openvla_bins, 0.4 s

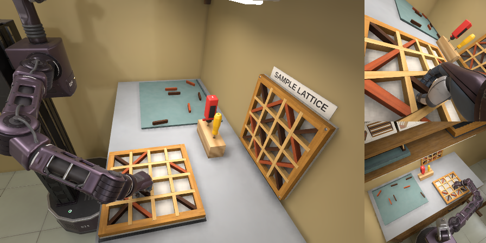R -144 239 643, -3 76 65, 57 -52 63, 18, tips 12 23 104, 20 54 106, 5 54 104, -8 36 48, -18 35 44. Base. Camera 614, 5 -79 -61

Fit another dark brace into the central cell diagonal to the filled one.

130 105 120 127 125 126 58 128 129 128 128 130 128 128 128 128 128 128 130 128 128 128 128 128 128
